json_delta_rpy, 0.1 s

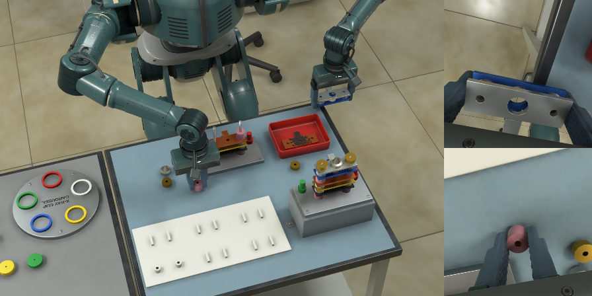R 517 -119 25, 1 0 -100, 1 -100 0, 22. L 333 310 25, 0 0 -100, 1 -100 0, 93. Base. Camera 1688 -330 1454, -66 16 -74, 27 96 -3

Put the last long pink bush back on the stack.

{"right": {"position": {"x": -7.0, "y": 6.6, "z": 18.9}, "grip": 0.16}, "left": {"grip": 0.76}}
